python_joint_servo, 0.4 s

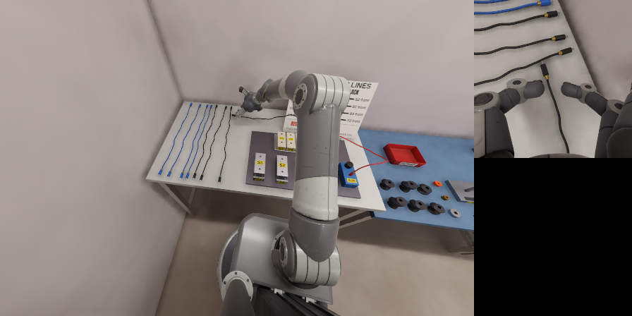R joints -8 49 11 79 35 36 -15, 779 324 890, 33 57 -75, 93 -32 16, 23, tips 0 -25 158, 30 121 160, 0 22 160, -30 125 157. Torso joints 691. Base. Head 13 57. Camera 5 172 1547, 53 12 -84, 22 -98 0
arm.servo_j([-0.133, 0.855, 0.193, 1.379, 0.615, 0.621, -0.267])
arm.gripper.move(0.023)
arm.move_thumb(0.000, -0.025, 0.158)
arm.move_index(0.030, 0.121, 0.160)
arm.move_middle(0.000, 0.022, 0.160)
arm.move_ring(-0.030, 0.125, 0.157)
torso.move(0.691)
base.move(0.000, 0.000, 0.000)
head.move(0.220, 0.997)

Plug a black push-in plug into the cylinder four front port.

arm.servo_j([-0.148, 0.896, 0.173, 1.323, 0.591, 0.660, -0.251])
arm.move_index(0.030, 0.127, 0.154)
arm.move_ring(-0.030, 0.124, 0.158)
